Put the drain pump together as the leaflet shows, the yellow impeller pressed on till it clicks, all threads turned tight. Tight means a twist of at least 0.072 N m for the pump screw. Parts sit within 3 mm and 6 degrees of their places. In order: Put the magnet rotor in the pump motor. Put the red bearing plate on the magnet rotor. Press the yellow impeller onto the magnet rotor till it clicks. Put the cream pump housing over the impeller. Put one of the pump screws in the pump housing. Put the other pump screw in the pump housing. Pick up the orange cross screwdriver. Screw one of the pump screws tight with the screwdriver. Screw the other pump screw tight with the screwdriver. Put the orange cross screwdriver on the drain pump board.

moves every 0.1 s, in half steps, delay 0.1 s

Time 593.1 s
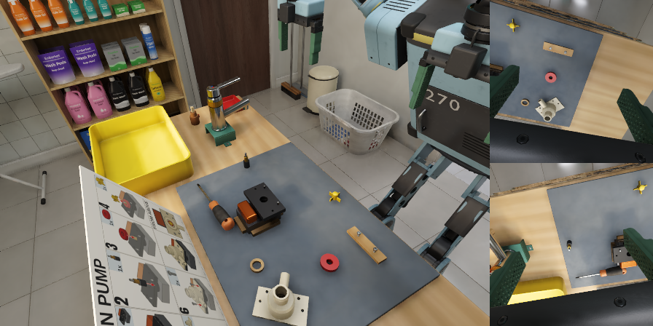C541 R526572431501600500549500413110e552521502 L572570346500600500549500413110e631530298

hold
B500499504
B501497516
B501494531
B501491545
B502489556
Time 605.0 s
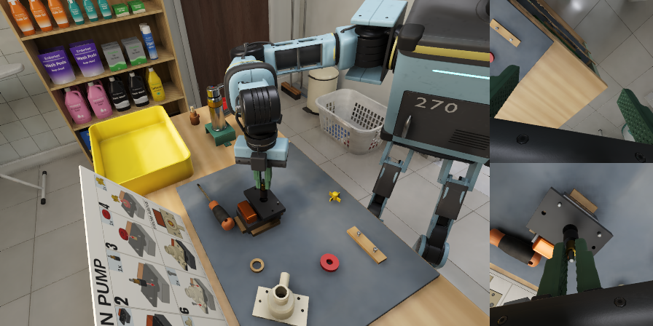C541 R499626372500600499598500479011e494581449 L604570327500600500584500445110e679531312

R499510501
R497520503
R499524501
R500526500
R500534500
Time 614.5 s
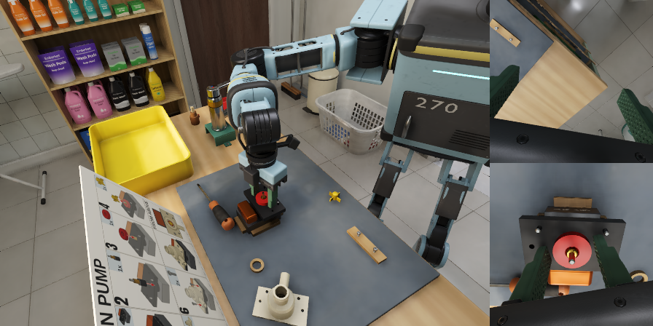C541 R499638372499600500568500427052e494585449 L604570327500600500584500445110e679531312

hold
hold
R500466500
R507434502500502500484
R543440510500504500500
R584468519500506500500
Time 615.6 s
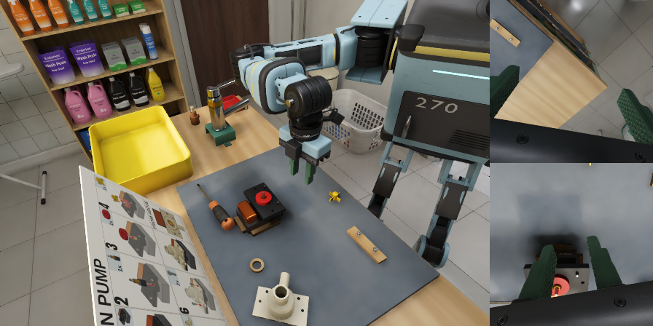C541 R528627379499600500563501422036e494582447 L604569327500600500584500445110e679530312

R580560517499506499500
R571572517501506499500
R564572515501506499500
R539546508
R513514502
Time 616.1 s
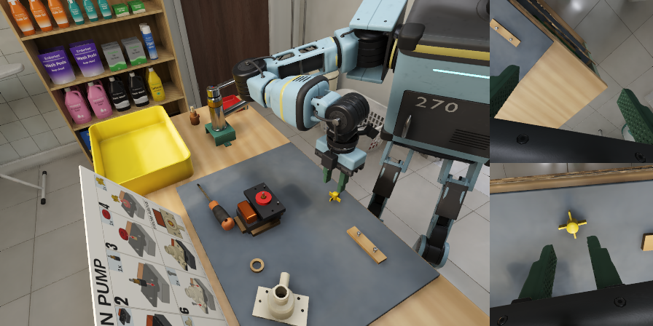C541 R548644383499600500558500419036e496592440 L604570327500600500584500445110e679530312

R501500501
hold
R499502501
R496512501
R494524500500498500500
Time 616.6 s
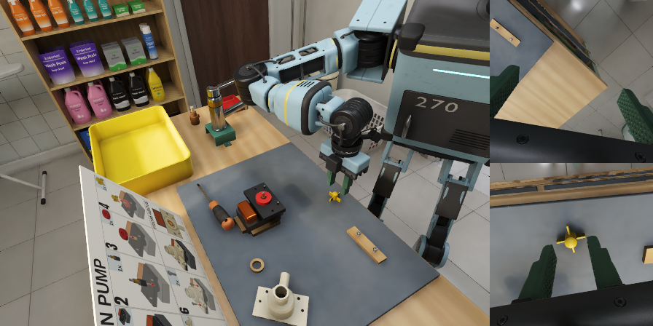C541 R548644383500600500558500419036e496593441 L604570327500600500584500445110e679530312

R494530500
R497530500500498500500
R500520500
R500506500
hold
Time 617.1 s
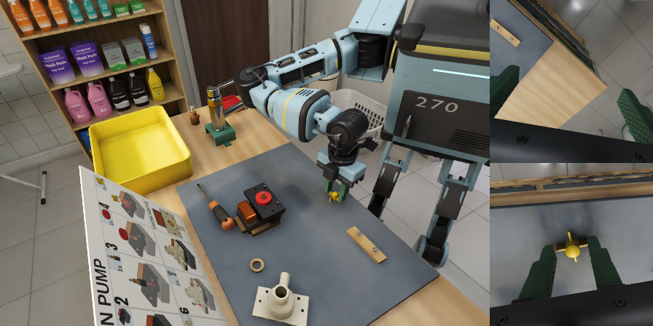C541 R548651383500600500559500419036e497595442 L604570327500600500584500445110e679530312

R500500500500500500464
hold
hold
hold
hold
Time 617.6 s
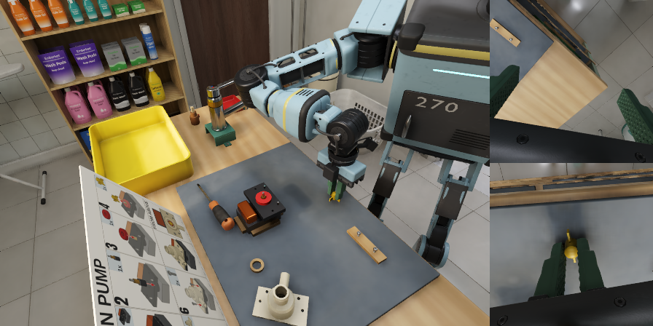C541 R548651383500600500559500419014e497595442 L604570327500600500584500445110e679530312

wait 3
R500478500e496484496
R496454498e493472495
R475428493500504500500e493462507
R452410489500506500500e491452516
R440404487500506500500
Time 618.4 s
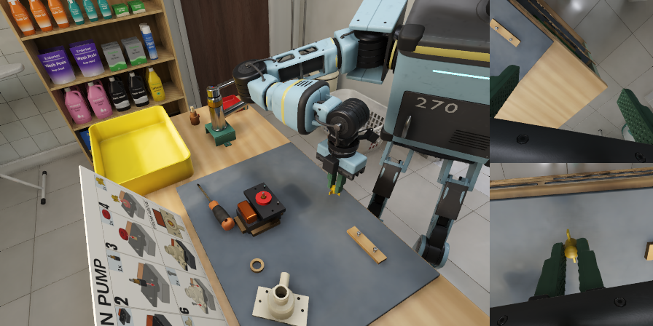C541 R544639382499600500558500418014e495587443 L604569327500600500584500445110e679530312

R436414485500506500500
R422434481500508500500
R409462479500508500500
R395488476500508500500
R391508474501506501500
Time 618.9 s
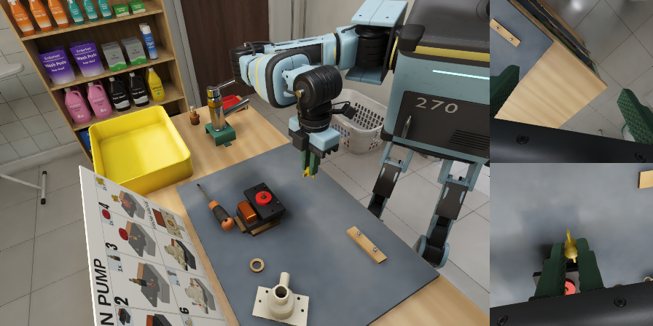C541 R519621377500600500552499414014e494580449 L604570327500600500584500445110e679531312

R390526475501506501500
R401536479500506503500e500502500
R440526487
R479508495499502501500
hold
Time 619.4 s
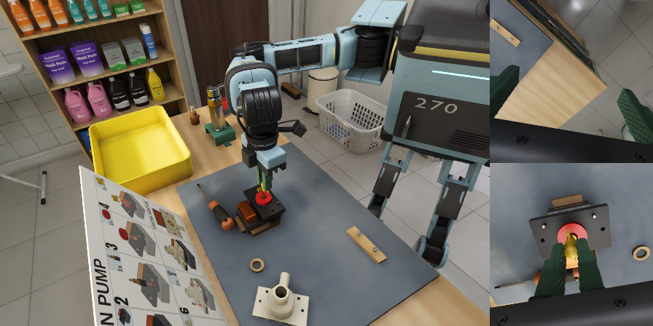C541 R499627372500600500548500412014e494581449 L604570327500600500584500445110e679531312

hold
hold
hold
R500506500500502500500
R500512500500504500500
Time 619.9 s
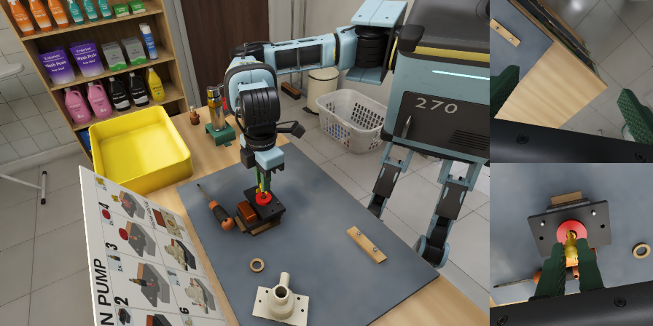C541 R499627372500600500547500412014e494581449 L604570327500600500584500445110e679531312

R500516500
R500518500
R500518500
R500518500
R500518500
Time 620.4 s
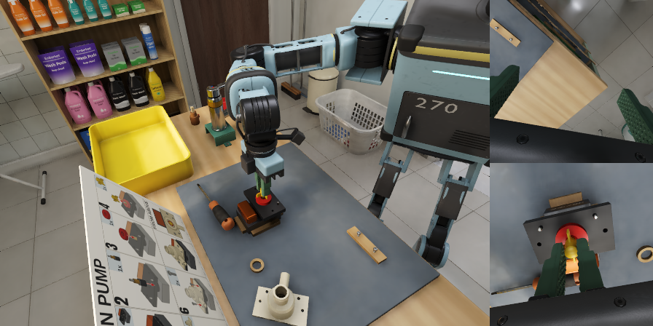C541 R499632372500600500546500411014e494583449 L604570327500600500584500445110e679531312

R500518500
R500526500
R499532501
hold
hold
